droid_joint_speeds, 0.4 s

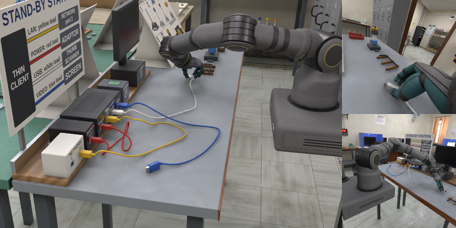R joints -29 73 -64 85 12 61 139, 459 -254 22, 17 -49 -85, -88 -47 9, 18, tips 13 25 104, 18 55 106, 4 55 105. Torso joints 516. Base. Camera 301 1201 552, 14 -89 -43, -99 -16 2

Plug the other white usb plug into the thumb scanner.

[0.01, 0.01, 0.01, -0.01, 0.00, -0.01, 0.01, 0.74, 0.000, 0.000, 0.000, 0.000, 0.000, 0.000, 0.000, 0.000, 0.000, 0.000, 0.000, 0.000, 0.000]
